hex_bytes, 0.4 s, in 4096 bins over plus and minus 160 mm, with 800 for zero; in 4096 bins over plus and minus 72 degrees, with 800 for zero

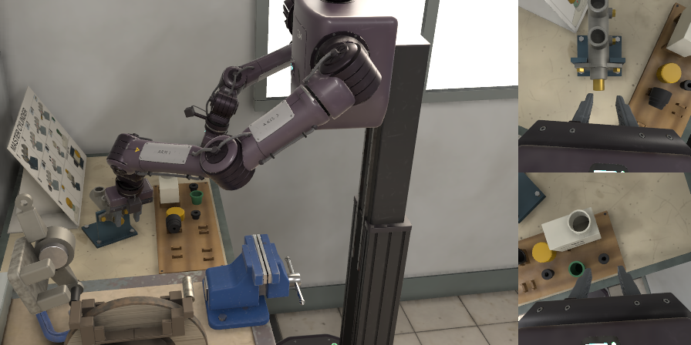R -150 976 1761, -33 94 2, 6 1 100, 45. L -322 978 1460, -17 94 30, 87 0 50, 40. Base. Camera 1880, 1 49 87, 100 -2 0

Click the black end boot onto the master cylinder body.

7FF8007FF800800800964770C0080D79181C93E7D8800800800
